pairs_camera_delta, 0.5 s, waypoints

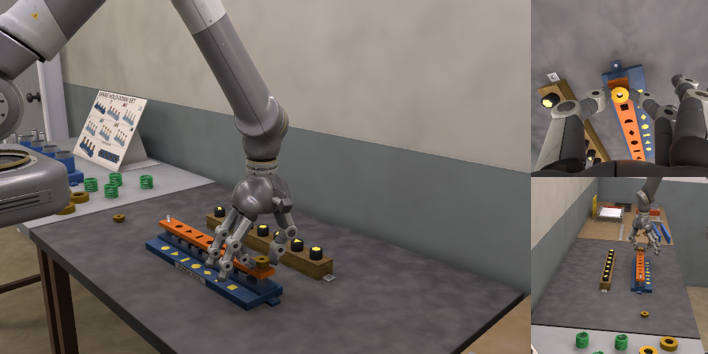R -7 160 1009, 0 96 28, -90 12 -41, 24, tips 0 -25 176, 30 95 176, 0 23 178, -30 99 175. Camera 1382, 0 -96 -29

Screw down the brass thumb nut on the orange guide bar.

position x=+0 y=-1 z=+1 rotation rx=+0.1 ry=+48.0 rz=+14.4 grip=-15 thumb thumb_x=+0 thumb_y=+8 thumb_z=-3 index index_x=+0 index_y=+0 index_z=+0 middle middle_x=+0 middle_y=-12 middle_z=-5 ring ring_x=+0 ring_y=+0 ring_z=+0
